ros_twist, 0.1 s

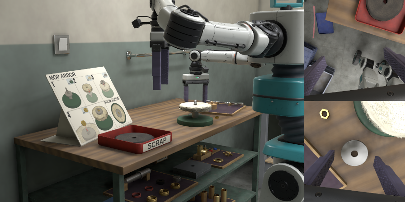R 626 -251 871, 0 0 -100, 51 86 0, 88. L 319 371 1074, 0 0 -100, 50 -86 0, 128. Base. Camera -477 1291 1227, 66 -73 -17, -74 -67 -1

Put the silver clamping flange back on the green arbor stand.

right_twist: {linear: {x: 0.006, y: 0.002, z: -0.089}, angular: {x: 0.00, y: 0.00, z: 0.00}}
right_gripper: {position: 0.088}
left_twist: {linear: {x: 0.000, y: 0.000, z: 0.000}, angular: {x: 0.00, y: 0.00, z: 0.00}}
left_gripper: {position: 0.128}
cmd_vel: {linear: {x: 0.000, y: 0.000}, angular: {z: 0.00}}
